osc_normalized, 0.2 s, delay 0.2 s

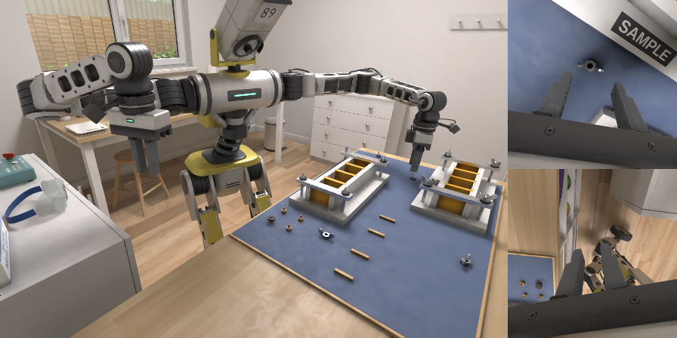R 330 -350 201, 0 0 -100, -78 -62 0, 22. L 425 467 65, -1 -1 -100, 59 -81 0, 51. Base. Camera 904 -432 452, -78 46 -42, 50 86 1

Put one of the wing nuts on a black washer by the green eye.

[0.000, 0.000, 0.000, 0.000, 0.000, 0.000, 0.61, -0.001, 0.000, -0.008, 0.001, 0.002, 0.012, 0.08, 0.000, 0.000, 0.000]
